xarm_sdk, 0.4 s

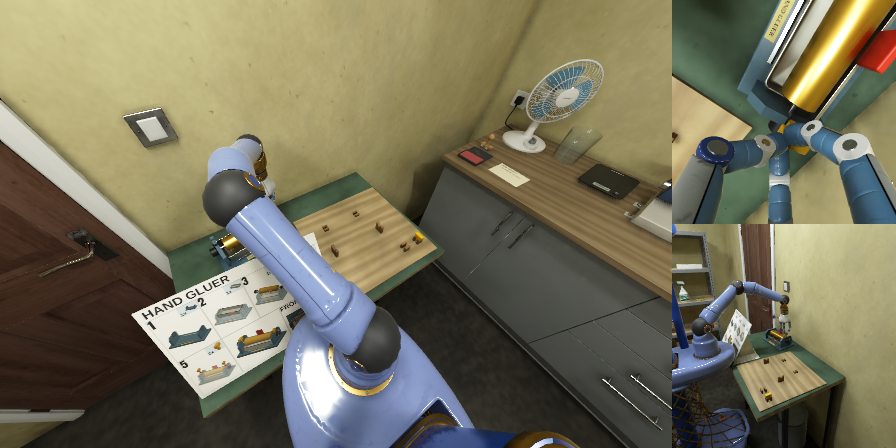R 623 6 137, 3 1 -100, 99 15 4, 2, tips 0 -5 142, 11 2 145, -10 1 145. Base. Camera 4 110 748, 53 -34 -77, -54 -84 0
arm.set_servo_cartesian([622.6, 6.4, 137.1, 178.0, -0.1, 98.6])
arm.set_gripper_position(11)
arm.move_thumb(0.0, -4.9, 141.9)
arm.move_index(11.4, 1.7, 144.7)
arm.move_middle(-10.3, 1.0, 145.2)
base.move(0.0, 0.0, 0.0)

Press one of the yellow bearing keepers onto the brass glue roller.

arm.set_servo_cartesian([622.4, 6.4, 118.7, 178.0, -0.1, 98.6])
arm.set_gripper_position(131)
arm.move_thumb(0.0, 10.6, 130.6)
arm.move_index(-19.3, -10.5, 120.5)
arm.move_middle(20.9, -11.8, 119.7)
base.move(0.0, 0.1, 0.0)
